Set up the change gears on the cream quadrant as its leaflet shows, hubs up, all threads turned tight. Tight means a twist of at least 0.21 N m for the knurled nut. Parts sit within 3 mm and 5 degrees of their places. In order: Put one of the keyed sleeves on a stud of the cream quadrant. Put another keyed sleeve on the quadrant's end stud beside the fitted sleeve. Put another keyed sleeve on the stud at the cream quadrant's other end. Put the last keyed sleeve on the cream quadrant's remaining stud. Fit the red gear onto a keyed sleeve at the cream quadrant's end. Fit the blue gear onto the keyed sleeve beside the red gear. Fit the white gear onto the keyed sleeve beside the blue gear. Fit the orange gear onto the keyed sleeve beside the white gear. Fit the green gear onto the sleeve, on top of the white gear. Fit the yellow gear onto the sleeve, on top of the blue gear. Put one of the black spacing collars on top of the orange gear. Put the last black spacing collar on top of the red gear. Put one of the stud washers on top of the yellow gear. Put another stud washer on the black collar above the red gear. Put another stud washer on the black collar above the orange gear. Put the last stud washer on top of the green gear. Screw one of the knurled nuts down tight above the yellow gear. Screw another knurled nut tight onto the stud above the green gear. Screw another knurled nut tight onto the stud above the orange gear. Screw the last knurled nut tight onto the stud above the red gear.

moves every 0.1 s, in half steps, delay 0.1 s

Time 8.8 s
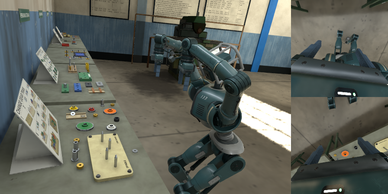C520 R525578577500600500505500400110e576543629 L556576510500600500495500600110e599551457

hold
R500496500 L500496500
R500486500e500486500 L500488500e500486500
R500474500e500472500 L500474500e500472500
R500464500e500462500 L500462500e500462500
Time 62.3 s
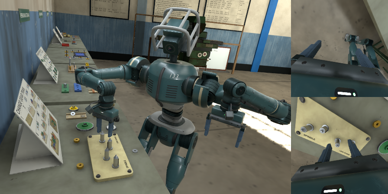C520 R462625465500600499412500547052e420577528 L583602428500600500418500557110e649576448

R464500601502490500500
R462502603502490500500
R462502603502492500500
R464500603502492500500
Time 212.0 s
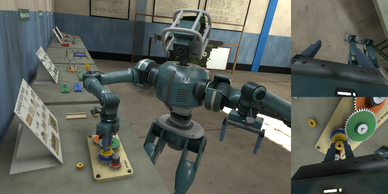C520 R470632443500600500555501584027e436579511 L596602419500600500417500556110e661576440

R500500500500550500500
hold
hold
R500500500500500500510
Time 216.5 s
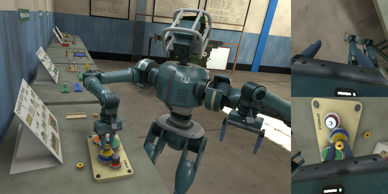C520 R470632443500600500409500459025e436577511 L596602419500600500417500556110e661576440

R500500500500612500500
R500500500500612500500
R500500500498612500500
R500500500498612500500
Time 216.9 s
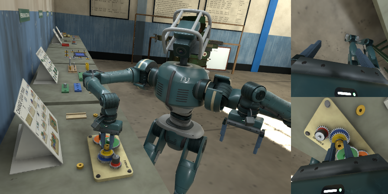C520 R470632443500600500409500542025e436578511 L596602419500600500417500556110e661576440

R500500500500614500500
R500500500500614500500
R500500500498612500500
R500500500498612500500e498496502
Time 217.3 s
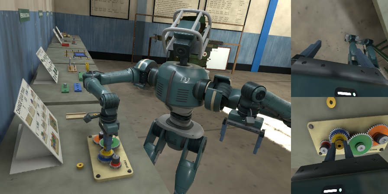C520 R470632443500600500472500596025e436579511 L596602419500600500417500556110e661576440

R500500500498612500500
R500500500498612498500
R500500500498608498500
R500500500500574500500
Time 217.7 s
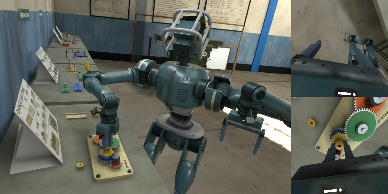C520 R470632443500600499554500584025e436579511 L596602419500600500417500556110e661577440

R500500500500530500500
hold
hold
R500500500500500500510
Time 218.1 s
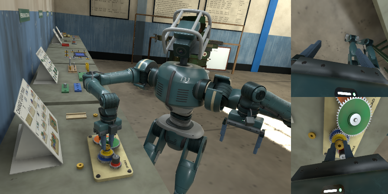C520 R470632443500600500572500570025e436579511 L596602419500600500417500556110e661577440

hold
hold
hold
R500500500500482500500
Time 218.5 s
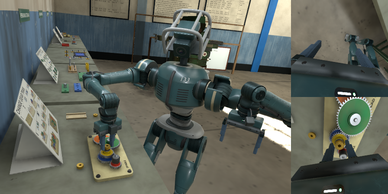C520 R470632443500600500572500570035e436579511 L596602419500600500417500556110e661577440

R500500500500438500500
R500500500500402500500
R500500500500390500500
R500500500500388500500
